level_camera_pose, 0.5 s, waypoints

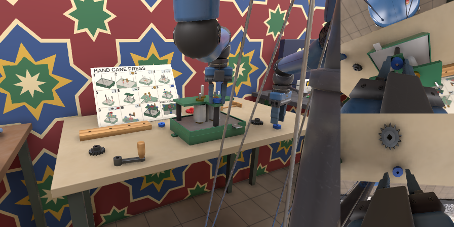R 458 295 856, 0 100 -1, 78 0 62, 46. L 174 183 775, 0 100 0, -100 0 10, 34. Base. Camera 337, -1 29 96, 100 2 0
R614574464500600499578500562046 L543546444500600500400500510034 B500500500

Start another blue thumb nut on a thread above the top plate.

R615580464500600500578500562046 L543546444500600500401500510042
